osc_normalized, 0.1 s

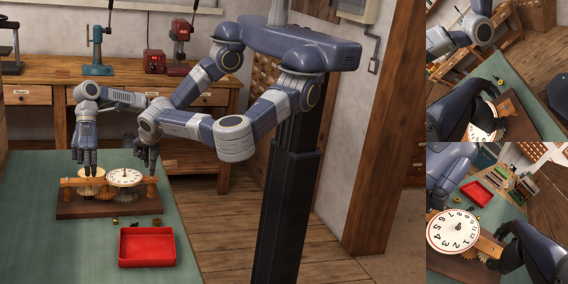R 585 -101 137, -1 0 -100, 26 97 -1, 48, tips 15 15 125, 24 78 126, 6 78 125, -10 40 66, -21 39 59. L 408 -54 136, 0 0 -100, 20 98 0, 48, tips 15 -15 124, 24 -78 125, 6 -78 126, -10 -40 66, -21 -39 60. Base. Camera 870 1187 777, -44 -81 -38, -89 45 9

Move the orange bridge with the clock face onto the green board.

[0.019, 0.014, -0.001, -0.001, -0.008, 0.021, 0.00, 0.000, 0.000, 0.000, 0.000, 0.000, 0.000, 0.000, 0.000, 0.000, 0.000, 0.000, 0.000, 0.000, 0.000, 0.000, 0.000, 0.000, 0.000, -0.004, -0.002, -0.004, 0.01, 0.000, 0.000, 0.000, 0.000, 0.000, 0.000, 0.000, 0.000, 0.000, 0.000, 0.000, 0.000, 0.000, 0.000, 0.000, 0.000, 0.000, 0.000]
